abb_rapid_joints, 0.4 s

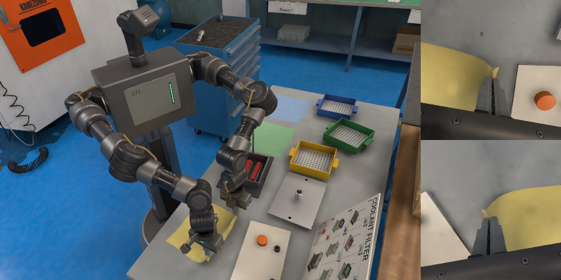R joints 90 -4 -127 52 -59 23 -144, 630 -78 63, 0 0 -100, -90 -44 0, 2. L joints 94 7 -123 85 -58 7 104, 543 100 62, 0 0 -100, 90 44 0, 2. Torso joints 793. Base. Camera 1153 -276 1041, -69 34 -64, 51 86 -9
T_ROB_R: MoveAbsJ [90.2,-4.4,-127.4,51.6,-59.1,22.6,-143.8], vmax, fine, tool0;
T_ROB_R: g_MoveTo 1.7;
T_ROB_L: MoveAbsJ [93.8,7.3,-122.9,84.6,-57.8,6.6,104.0], vmax, fine, tool0;
T_ROB_L: g_MoveTo 1.7;
Set_torso [792.9];
Set_base [0.0,0.0,0.0];

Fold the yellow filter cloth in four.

T_ROB_R: MoveAbsJ [84.3,-12.1,-136.0,33.4,-56.3,32.2,-148.2], vmax, fine, tool0;
T_ROB_R: g_MoveTo 0.0;
T_ROB_L: MoveAbsJ [90.5,6.4,-124.8,77.1,-55.8,7.6,98.9], vmax, fine, tool0;
T_ROB_L: g_MoveTo 0.0;
